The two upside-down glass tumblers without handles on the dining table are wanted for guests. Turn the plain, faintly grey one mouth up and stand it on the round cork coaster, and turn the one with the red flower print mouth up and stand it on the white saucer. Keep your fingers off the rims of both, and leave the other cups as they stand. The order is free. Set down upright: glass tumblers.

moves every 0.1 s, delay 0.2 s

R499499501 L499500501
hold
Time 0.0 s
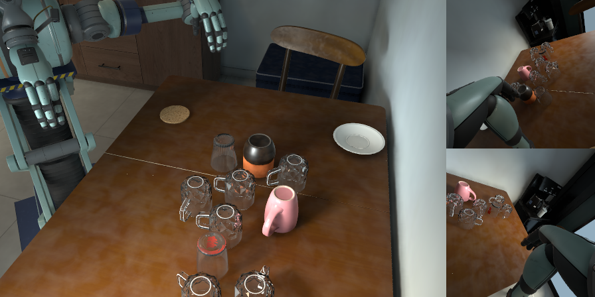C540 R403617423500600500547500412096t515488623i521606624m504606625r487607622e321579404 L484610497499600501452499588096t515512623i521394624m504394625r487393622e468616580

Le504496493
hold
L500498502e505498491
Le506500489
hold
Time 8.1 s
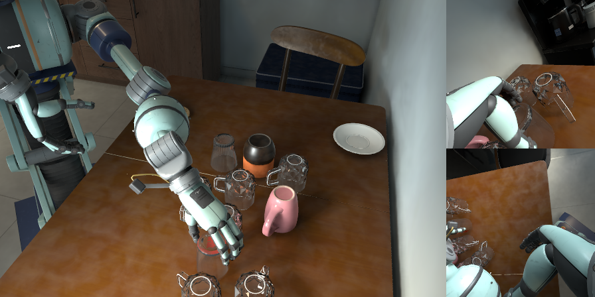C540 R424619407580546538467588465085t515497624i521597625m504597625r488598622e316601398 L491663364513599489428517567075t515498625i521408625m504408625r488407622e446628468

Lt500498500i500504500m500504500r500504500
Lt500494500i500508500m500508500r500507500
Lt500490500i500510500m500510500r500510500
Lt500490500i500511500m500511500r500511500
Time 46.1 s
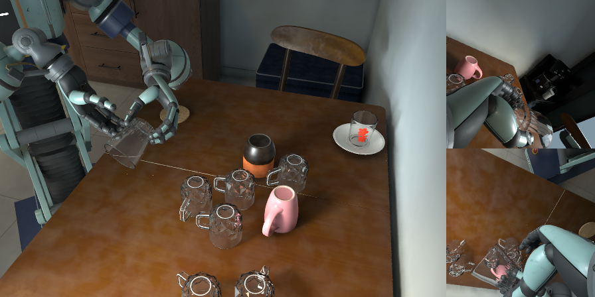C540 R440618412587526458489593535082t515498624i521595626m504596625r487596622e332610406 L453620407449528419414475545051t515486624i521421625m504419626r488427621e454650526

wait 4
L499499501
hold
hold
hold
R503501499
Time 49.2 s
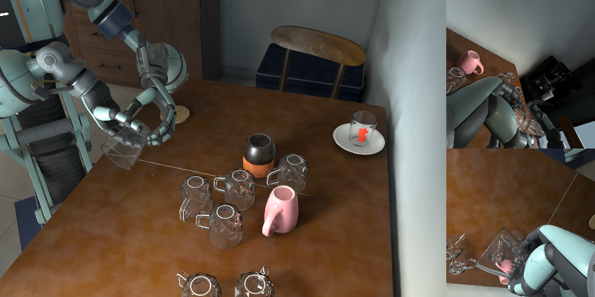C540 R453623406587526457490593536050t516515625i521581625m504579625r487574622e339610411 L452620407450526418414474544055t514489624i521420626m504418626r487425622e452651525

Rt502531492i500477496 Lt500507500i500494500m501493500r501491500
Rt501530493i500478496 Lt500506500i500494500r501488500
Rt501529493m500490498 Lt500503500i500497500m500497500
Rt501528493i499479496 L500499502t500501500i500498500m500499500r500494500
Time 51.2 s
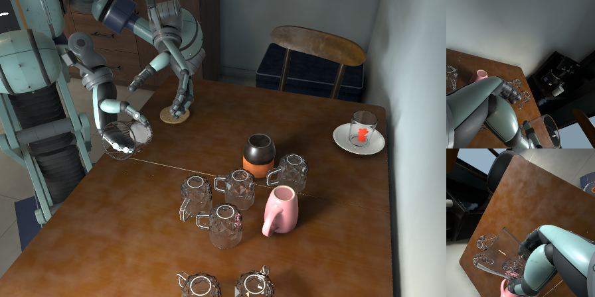C540 R453623406586527458458586470050t515515624i521581626m504580625r487574622e347588412 L461606416449547428414474544088t515505625i521402626m504402625r488401622e467633524

R499499502484495508500e507500506 L498494496506502497500
R499499502484495508500e506508505 L497495495507502496500
R499499501484495509500e507513505 L493500492508502495500
R499499501484495508500e505513504 L491502489509503495500
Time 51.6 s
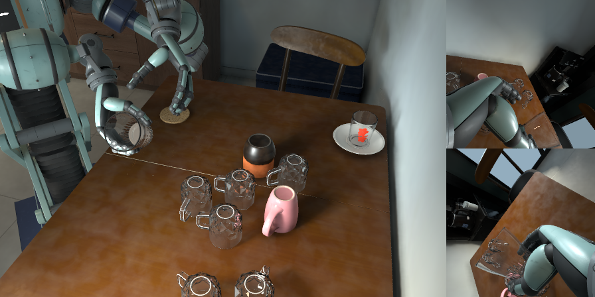C540 R453623406586527457451568446050t515515624i521581626m504580625r487574622e350585415 L461604414449557435414473544089t515505625i521402626m504402625r488401622e470626517

R498500501487496507500 L491505490508503496500
R498499502490498505500e503510503 L493504492507502497500
R499498502 L496502497
R499500502498499501500 L498499500501500499500
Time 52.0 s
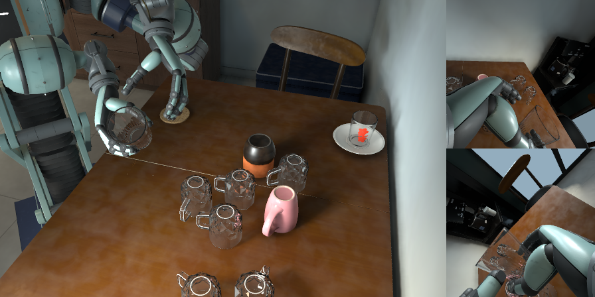C540 R452623405586528457449549430050t515515624i521581626m504580625r487574622e352588416 L458605410451567445414474544089t515505625i521402626m504402625r488401622e469622509

hold
R499498501500500500500
hold
L499500501
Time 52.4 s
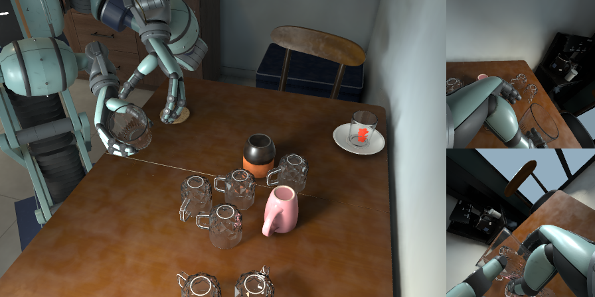C540 R453623406586528457449546428050t515515624i521581626m504580625r487574622e352588416 L458606409452569446414474544089t515505625i521402626m504402625r488401622e469621509

R499499502 L497503500
L495506498
L493511495
L492514493
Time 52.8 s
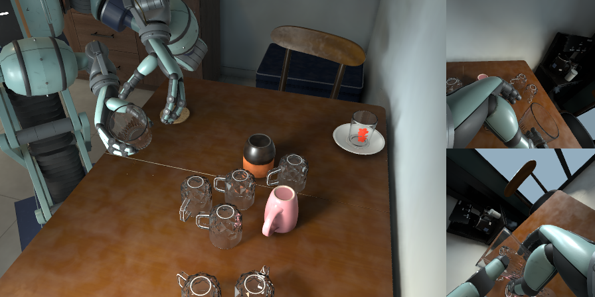C540 R453623406586528457448547428050t515515624i521581626m504580625r487574622e352588417 L457607409452569446414474544089t515505625i521402626m504402625r488401622e469622508

L492514492
L492512493t500499500i500501500m500502500r500501500
L492510493t500495500i500504500m500506500r500504500
L492509494t500492500i500508500m500509501r500508500
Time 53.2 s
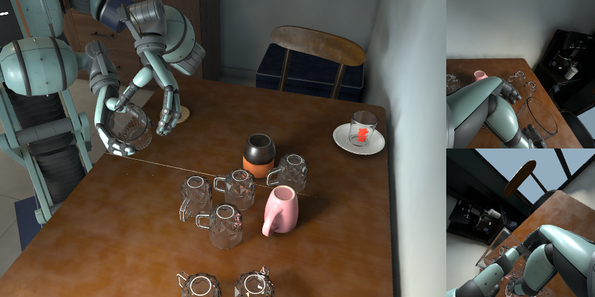C540 R453623406586528457448547428050t515515624i521581626m504580625r487574622e352588417 L455612406452569446414474544089t515505625i521402626m504402625r488401622e467625508

L494506496t500490500i500510500m500511501r500510500
L496504498t500490500i500510500m500511500r500511500
L497502499t500490500i500510500m500505500r500511500
Lt500503500i500503500m500505500r500504500
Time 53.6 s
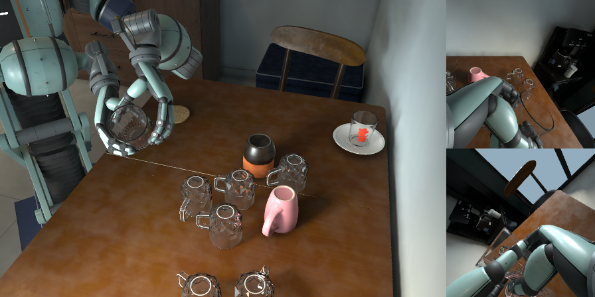C540 R453623406586528457448547428050t515515624i521581626m504580625r487574622e352588417 L452616402452569446414474544069t515496625i521411626m504412626r488410622e465627506

L499499501t500501500i500499500m500501500r500504500
Lt501484499i500507499m500505499r500503500
Lt502466496i500517498m500509498
Lt503456490i500524496m500513497
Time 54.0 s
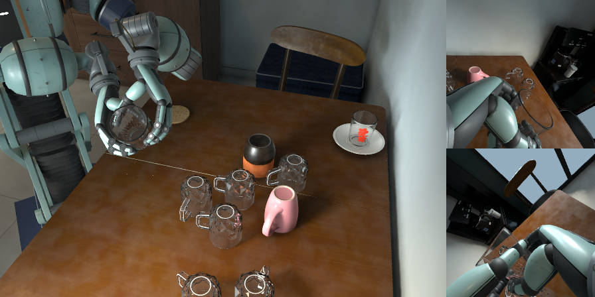C540 R453623406586528457448547428050t515515624i521581626m504580625r487574622e352588417 L451617402452569446414474544065t515496625i521416626m504417626r488417622e465627506

Rt503524495i499482497m500491498 Lr500507499
Rt501508499i500494499m500497499 Lt503457489i499526495m500516496
Rt500499500i500501500m500501500 Lt502460490
Rr500501500 Lt501463492i500523496m500515497
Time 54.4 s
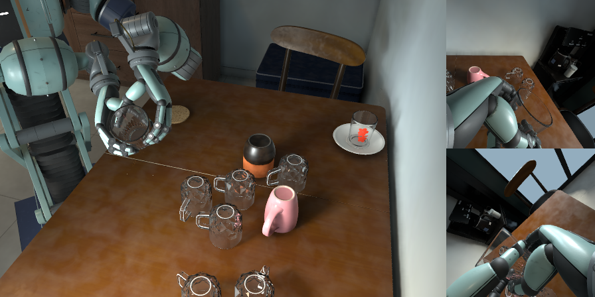C540 R453623406586528457448547428050t515515624i521581626m504580625r487574622e352588417 L451617402452569446414474544058t516491624i521417625m504418625r488419622e465627506

Ri500501500m500501500r500502500 Lt500467494i500520497m501513498r500505499
Rt501500500i500501500m500501500 Lt500472496i500517498m501510498
Rt500498500i500503500m500503500r500504500 Lt499476497i500514499m501509499r500504500
Rt500493500i500507500m500506500r500508500 Lt499480498i500512499r500503500
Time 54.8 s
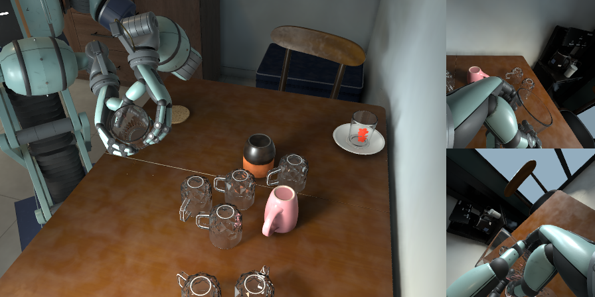C540 R453623406586528457448547428055t515512624i521583626m504582625r487575622e352588417 L451617402452569446414474544059t516491624i521417625m504418625r487420621e465627506

Rt500492500i500506500r500511500 Lt499481498
Rt500496500i500503500m500503500 Lt500478498i500514499m500510498
Rt500498500i500501500m500502500r500506500 Lt500472496i500517498m500511498r501505499
R495500504t500496500i500504500m500504500r500506500 L499496500t501469495i500518497m500512497
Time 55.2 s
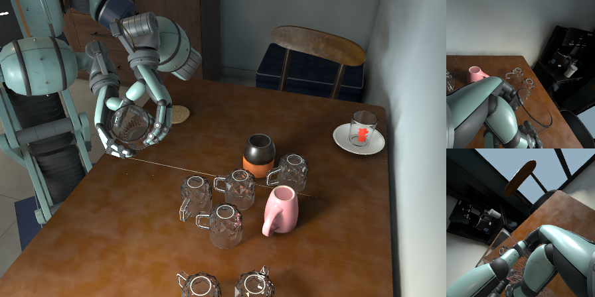C540 R453623406586528457448547428068t515505624i521590626m504587625r487585622e352588417 L451617402452569446414474544059t515492624i521418625m504418626r487420622e465627506

R491501508t500493500i500507500m500508500r500509500 L499493499t501467494i500519497
R485502513t500493500i500507500m500508500r500508500 L499490496
R480504517i500504500m500505500 L500487495t501468495i500517498
R476506518i500500499 L505487496499502500500t501469495m500511498
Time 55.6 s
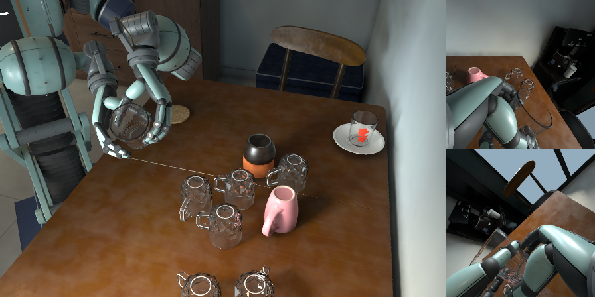C540 R450623407586528457448547428078t515501624i521595626m504593625r487593622e351588416 L451616401452569446414474544058t514492624i521418625m504419625r488420622e465627505

R473508516i500499500 L512492501497505501500t501470496i499516498
R472509511 L520504512494509502500t501471496m500510498
R474510507 L524516524492512503500t501472496i499515498
R479508505 L523525535492514503500i500515498r500504500
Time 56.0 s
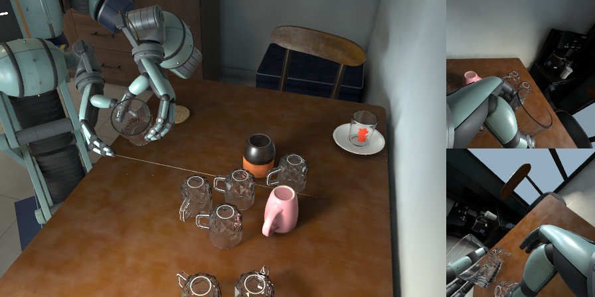C540 R439627414586528457449547428084t515497624i521597625m504596625r487596622e346590412 L456613401447566447418474551059t514492624i521418625m504419625r488420622e466626506

R484506504e490500493 L519528542493514502500
R491503503e496495497 L514529547494514502500e502513551
R496501501e499493499 L510528549495513503500e500506527
L507525550496513503500e496507544
